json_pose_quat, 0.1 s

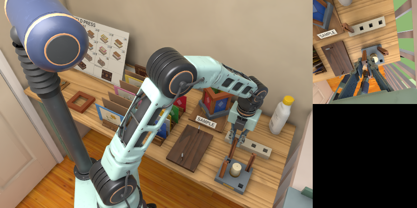R 498 163 999, 0 0 -100, 75 -67 0, 16. Base. Camera 117 -354 1846, 9 67 -73, 98 -17 -3
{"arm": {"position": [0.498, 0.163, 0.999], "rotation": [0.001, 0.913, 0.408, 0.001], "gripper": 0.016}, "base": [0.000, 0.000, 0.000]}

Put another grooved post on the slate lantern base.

{"arm": {"position": [0.495, 0.161, 0.988], "rotation": [0.002, 0.913, 0.408, -0.003], "gripper": 0.001}}
